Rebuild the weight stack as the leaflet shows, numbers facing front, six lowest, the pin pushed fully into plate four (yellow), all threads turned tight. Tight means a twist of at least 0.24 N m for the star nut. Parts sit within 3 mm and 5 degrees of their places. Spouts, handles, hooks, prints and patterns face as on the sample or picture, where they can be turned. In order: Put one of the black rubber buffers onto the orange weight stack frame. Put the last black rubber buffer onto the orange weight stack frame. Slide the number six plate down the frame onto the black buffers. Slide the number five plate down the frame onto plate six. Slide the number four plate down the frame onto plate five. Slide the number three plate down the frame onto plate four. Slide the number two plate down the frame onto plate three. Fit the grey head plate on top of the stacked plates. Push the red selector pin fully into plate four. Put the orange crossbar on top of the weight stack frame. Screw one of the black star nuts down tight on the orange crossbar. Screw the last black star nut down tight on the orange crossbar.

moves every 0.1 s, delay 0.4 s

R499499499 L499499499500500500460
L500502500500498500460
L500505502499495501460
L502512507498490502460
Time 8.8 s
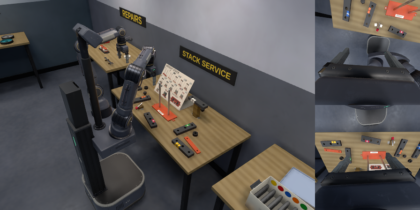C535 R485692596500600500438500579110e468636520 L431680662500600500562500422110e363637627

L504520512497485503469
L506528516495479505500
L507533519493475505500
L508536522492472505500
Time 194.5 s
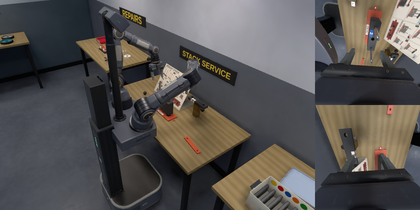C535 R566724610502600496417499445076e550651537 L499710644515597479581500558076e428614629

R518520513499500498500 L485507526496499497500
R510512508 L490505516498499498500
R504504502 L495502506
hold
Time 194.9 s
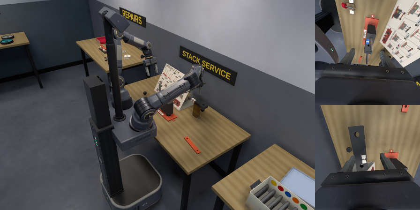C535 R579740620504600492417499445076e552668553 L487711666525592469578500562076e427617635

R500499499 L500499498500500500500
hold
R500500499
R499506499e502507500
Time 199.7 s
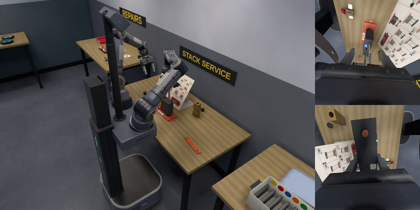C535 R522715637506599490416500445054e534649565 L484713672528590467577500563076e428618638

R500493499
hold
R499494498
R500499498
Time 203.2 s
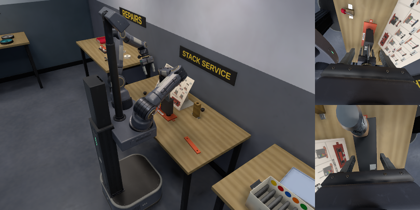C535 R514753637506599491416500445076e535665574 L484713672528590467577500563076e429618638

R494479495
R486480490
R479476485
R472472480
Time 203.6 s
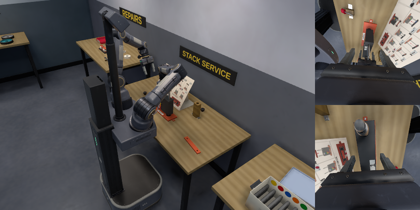C535 R514745637506599491416500445076e534660573 L484713672528590467577500563076e429618638

R469470478
R467476477e493482491
R468486478e494488494
R475495482e495492497
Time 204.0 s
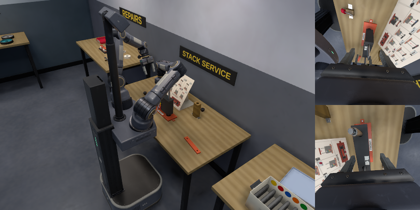C535 R509736634506599491416500445076e532654569 L484713672528590466577500563076e429618638

R484499488e497496499
R493501494
hold
R499500498
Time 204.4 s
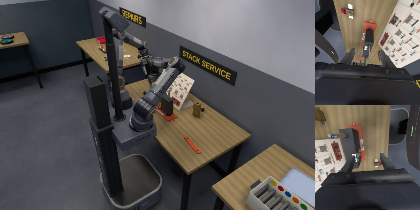C535 R494726624506599491416500445076e529644565 L484713672528590466577500563076e429618638

hold
B499500500
R500499499 B493500500
B480500500
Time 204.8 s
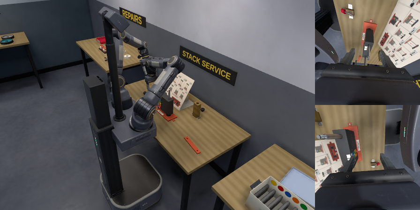C535 R491727622506599491416500445076e528644565 L484713672528590467577500563076e429618638

B466500500
B453500500
B444500500
B438500500
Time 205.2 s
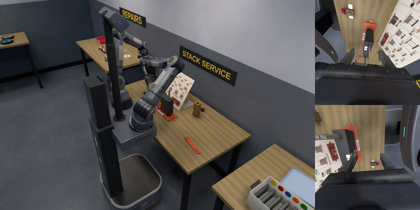C535 R491727622506599490416500445076e528644565 L483713672527590466577500563076e428618637

B437500500
B438499500
B445499500
B453500500
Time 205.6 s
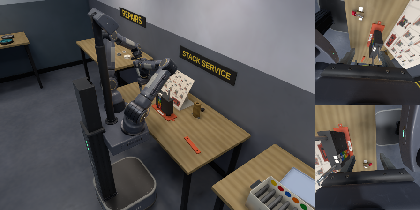C535 R472726610506599491416500445076e507644551 L465713659528590467577500563076e407618623

B464500500
B479500500
hold
hold
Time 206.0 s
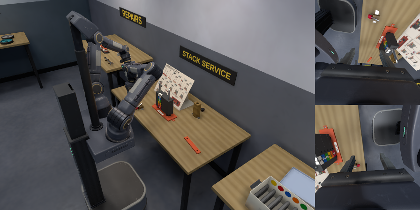C535 R454726597506599491416500445076e492644540 L446713647528590467577500563076e392618613

hold
hold
hold
R499502501499497499468 L495496500501500501500
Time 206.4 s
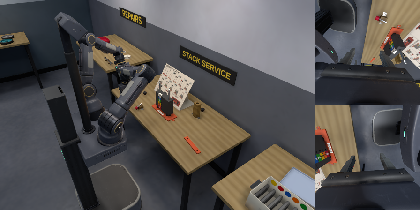C535 R445726591506599491416500445076e483644535 L438713641528590467577500563076e383618607

R500507505498494498500 L491494504502500502500
R499515510496489497500 L483490510504500503500
R499520515495483495500 L475490514505500504500
R499526520494478493500 L470497515506500504500
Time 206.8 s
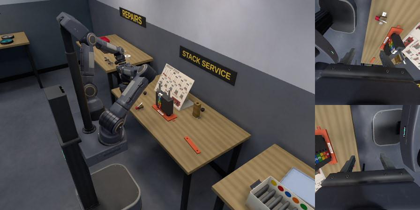C535 R446727592506599491417500445076e483645535 L438713642528590467577500563076e383618607

R500530524494474492500 L470505515506500505500
R500533526494472491500 L478509511505500504500
R500532527495472490500 L488507506
R501531528496473489500e472528528 L495504502501500501500
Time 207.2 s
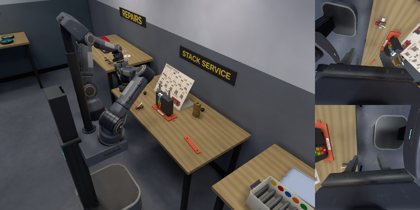C535 R446732596512598486426500433052e480649542 L432710645524593471577500563076e380617605

R501531530497473489500e472529525 L498501499
R501531532498473489500e471527521
R500532533500472488500e471526518
R500531532501472488500e475525514
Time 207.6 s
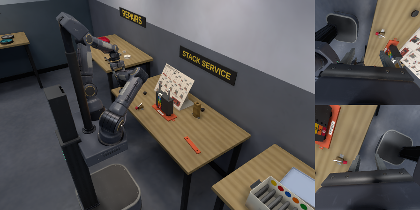C535 R446746607530594485457500410044e469660556 L423713651519595477577500563076e378617605

R500532533502472488500
R500532534503472489500
R500531534504472489500
R499526530505476491500
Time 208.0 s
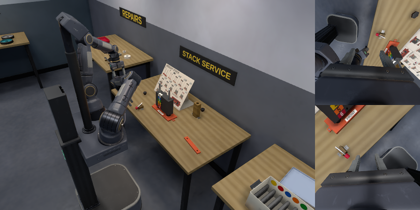C535 R446759621548587497495499400044e457671565 L422713651519595477577500563076e378617605

R498522525505480493500
R499515517504486496500
R499509510502491497500
R500504504501495499500
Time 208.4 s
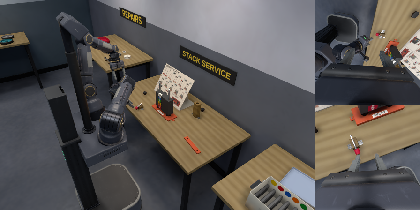C535 R446774637559577524538499408044e446684570 L422713651519595477577500563076e378617605

R499501501501498500500
R500499499
hold
hold
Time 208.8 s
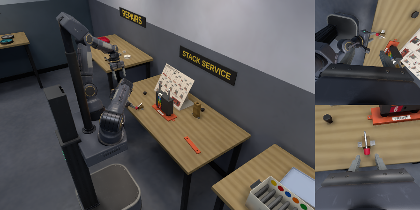C535 R446780643559572537554499416044e444688571 L422713651519595477577500563076e378617605

hold
R501499499
R501499500 L501499498
hold
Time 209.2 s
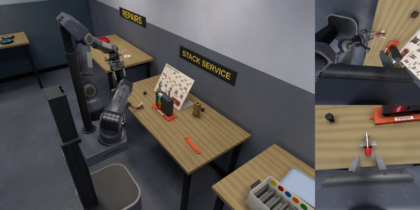C535 R446781643558572538555500417044e444688571 L422713651519595477577500563076e378617605

hold
hold
R504504501
R510510503
R514516506
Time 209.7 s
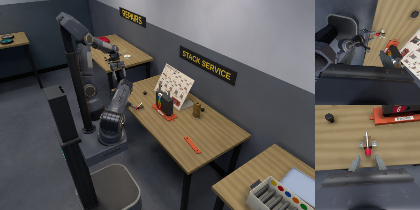C535 R446781644558572538555500417044e444688571 L423713651519595477577500563076e378617605

R515519507
R512516506
R509511504e504517499
R504505502e503510499
hold
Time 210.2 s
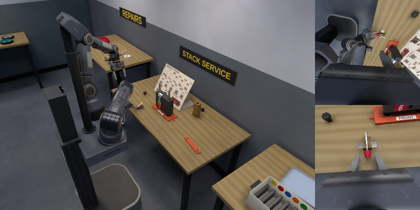C535 R450786646558572538555500417044e445694571 L423713651519595477577500563076e378617605

hold
R500499499500500500476
hold
hold
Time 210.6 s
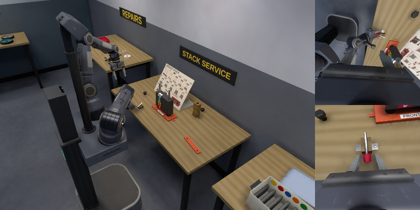C535 R454790648558572538555500417044e446698571 L423713651519595477577500563076e378617605

hold
hold
hold
hold
hold
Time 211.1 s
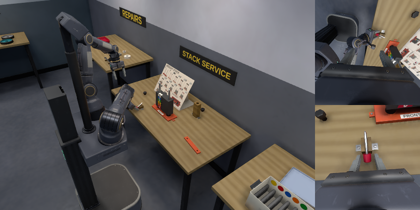C535 R454790648558572538555500417034e446698571 L423713651519595477577500563076e378617605

R500493499500500500496
R500485499
R500475498
R502471497500500501500
R506476493499500502500
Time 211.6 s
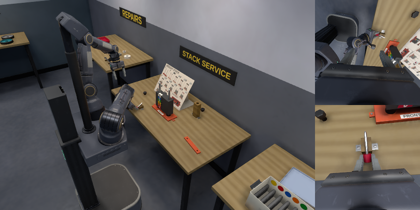C535 R454789648558572538555500417023e446697571 L423713651519595477577500563076e378617605

R512486488497500504500
R521489482494500508500
R530487476492500511500e547479483
R536486472491500514500e555481477
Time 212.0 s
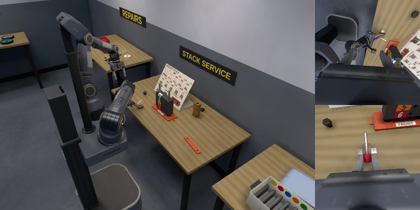C535 R455779647557573538555500417022e450688570 L423713651519595477577500563076e378617605

R540487471491500514500e554484472
R543488472491500514500e551490470
R544492474491500514500e546498470
R540495475492500513500e539502472
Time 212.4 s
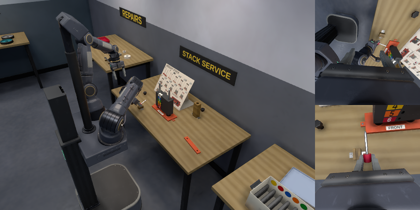C535 R464775639548582531556500417022e461681566 L423713651519595477577500563076e378617605

R534497477493500510500e530505477
R523498482495500507500
R514498488497500504500
R506498493499500502500
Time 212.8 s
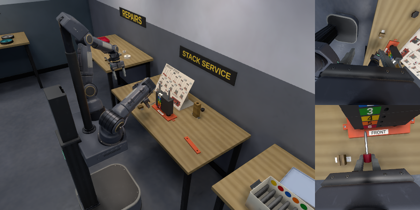C535 R482771628529593520556500417022e483676554 L423713651519595477577500563076e378617605

R502499497
hold
hold
R504499501
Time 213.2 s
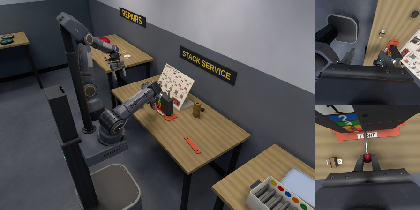C535 R491771622520597514556500417022e492677546 L423713651519595477577500563076e378617605

R508500504
R509500505
R509500506500500500500
R510499507
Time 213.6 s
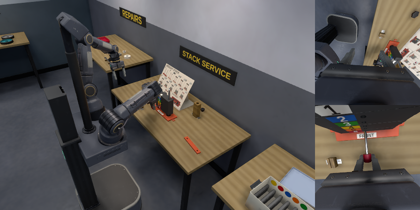C535 R491771622520597514556500417022e493677545 L423713651519595477577500563076e378617605

R512499507500500500500
R517499510
R521499512
R520499513
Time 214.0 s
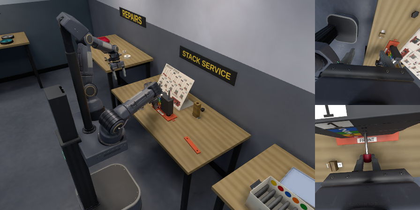C535 R496771625520597513555500417022e492680547 L423713651519595477577500563076e378617605

R518499511
R514499509
R510499506
R506499503
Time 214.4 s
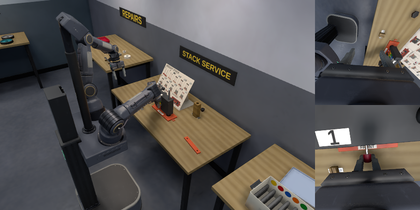C535 R503771629520597513555500417022e491685549 L423713651519595477577500563076e378617605

hold
hold
hold
R503499501501500499522
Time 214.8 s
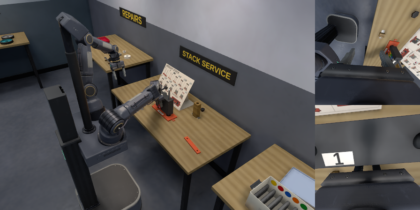C535 R506771632519597513555500417022e490687551 L423713651519595477577500563076e378617605

hold
hold
hold
hold
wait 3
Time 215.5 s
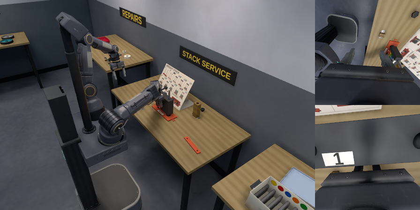C535 R506771632520597513555500417025e489687551 L423713651519595477577500563076e378617605

R495495496500500500500
R489492492
R480488487e507483491
R477483484e508479488
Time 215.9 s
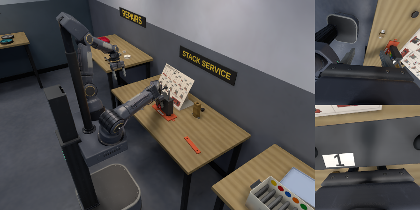C535 R507771632520597513555500417044e489688551 L423713651519595477577500563076e378617605

R483479488
R492476493
R497466497
R499456498
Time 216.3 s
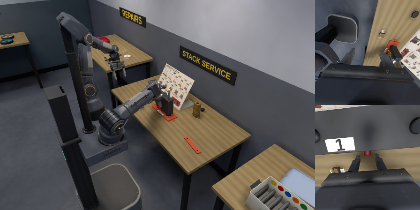C535 R501768629520597513555500417044e491683549 L423713651519595477577500563076e378617605

R499447499
R499445499
R500443499e496478493
R500444499e495480494
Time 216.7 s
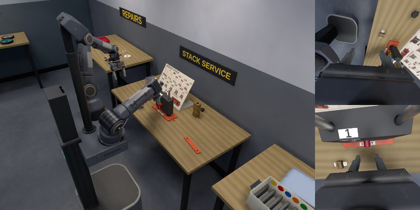C535 R498753626520597513555500417044e492671544 L423713651519595477577500563076e378617605

R500446499e492481496
R499453499e491484498
R500463498e493489499
R500477498
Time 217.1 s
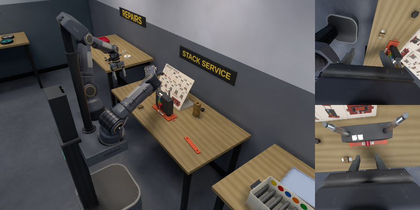C535 R498729626520597513555500417044e490661541 L423713651519595477577500563076e378617605

R500489499
R500496499
hold
hold
